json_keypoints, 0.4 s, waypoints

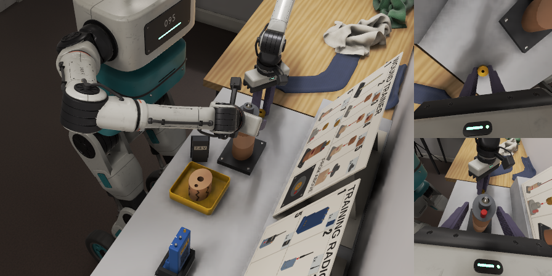R 431 -31 141, -13 76 -64, 99 16 -1, 80. L 393 139 17, 0 0 -100, -45 -89 0, 29. Base. Camera 855 -932 1071, -36 60 -72, 83 56 5
{"right": {"points": [446.0, -121.2, 218.3, 381.2, -38.7, 141.6, 479.9, -22.4, 140.9]}, "left": {"points": [393.7, 138.5, 137.3, 382.4, 116.9, 17.3, 404.4, 160.6, 17.3]}, "base": [0.0, 0.0, 0.000]}

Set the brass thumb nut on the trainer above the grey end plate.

{"right": {"points": [460.7, -248.1, 279.0, 396.2, -165.5, 202.2, 495.0, -149.4, 201.7]}, "left": {"points": [399.7, 111.9, 277.2, 399.6, 101.8, 157.2, 399.7, 121.8, 157.2]}, "base": [-0.1, 0.0, 0.000]}
